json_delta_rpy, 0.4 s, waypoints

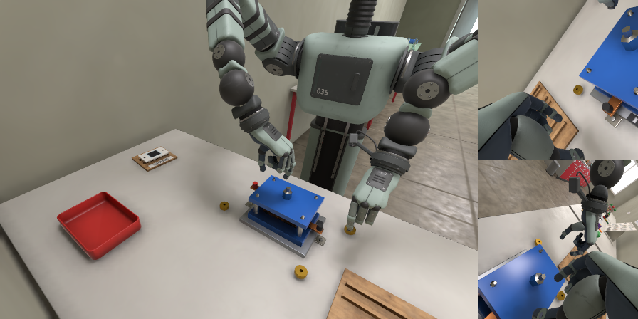R 446 -33 933, 0 -1 -100, -7 100 -1, 28, tips 13 11 105, 12 67 105, 5 37 62, -8 34 56. L 437 153 883, -1 1 -100, -99 14 1, 28, tips 13 -11 104, 12 -67 105, 5 -36 62, -8 -34 55. Base. Camera 853 128 1239, -71 -45 -54, -55 84 2

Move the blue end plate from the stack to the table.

{"right": {"position": {"x": -12.0, "y": 35.4, "z": -13.3}, "rotation": {"roll": 0.2, "pitch": 0.3, "yaw": -6.3}, "thumb": {"thumb_x": 0.1, "thumb_y": -0.1, "thumb_z": 0.0}, "index": {"index_x": -0.2, "index_y": 0.1, "index_z": 0.0}, "middle": {"middle_x": 0.0, "middle_y": 0.0, "middle_z": 0.2}, "ring": {"ring_x": 0.0, "ring_y": 0.0, "ring_z": 0.2}}, "left": {"position": {"x": 5.9, "y": 0.6, "z": 4.7}, "rotation": {"roll": -0.4, "pitch": -0.2, "yaw": 5.0}, "thumb": {"thumb_x": 0.1, "thumb_y": 0.3, "thumb_z": 0.0}, "index": {"index_x": 0.0, "index_y": -0.2, "index_z": 0.0}, "middle": {"middle_x": 0.0, "middle_y": 0.0, "middle_z": 0.1}, "ring": {"ring_x": -0.1, "ring_y": -0.7, "ring_z": -0.4}}, "base": {"forward": 0.0, "left": 0.2, "turn_left": 0.0}}
